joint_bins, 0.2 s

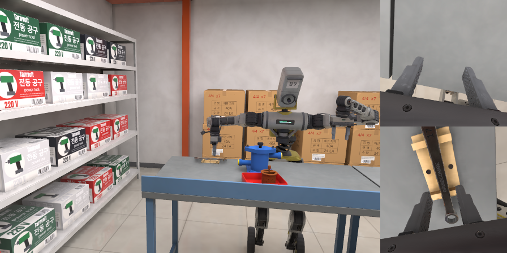R joints 119 107 -112 120 -94 99 -77, 274 -458 904, 0 0 -100, -100 -4 0, 36. L joints 112 63 -83 114 111 -110 -121, 358 271 1066, 0 0 -100, 7 -100 0, 60. Torso joints 355. Base. Camera 2009 -240 1384, -96 -21 -17, -22 98 1

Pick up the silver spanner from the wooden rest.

127 131 115 126 119 116 124 84 128 128 128 128 128 128 128 138 128 128 128 128
